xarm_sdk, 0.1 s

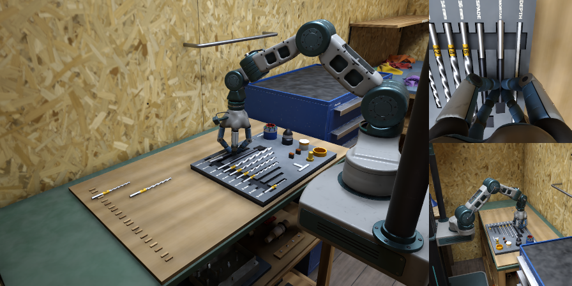R 552 -12 51, 0 7 -100, 70 -71 -5, 11, tips 0 -15 155, 15 0 155, 0 15 155, -15 0 155. Base. Camera -178 757 567, 67 -62 -42, -69 -73 -3
arm.set_servo_cartesian([551.7, -12.3, 50.9, -177.1, -2.7, 44.6])
arm.set_gripper_position(58)
arm.move_thumb(0.0, -14.8, 155.2)
arm.move_index(15.3, 0.0, 155.1)
arm.move_middle(0.0, 15.2, 155.2)
arm.move_ring(-14.8, 0.0, 154.8)
base.move(0.0, 0.0, 0.0)

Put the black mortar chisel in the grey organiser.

arm.set_servo_cartesian([551.3, -12.3, 51.7, -177.1, -2.8, 44.7])
arm.set_gripper_position(0)
arm.move_thumb(0.0, -8.8, 151.2)
arm.move_index(3.3, 0.0, 148.1)
arm.move_middle(0.0, 3.2, 148.2)
arm.move_ring(-2.8, 0.0, 147.8)
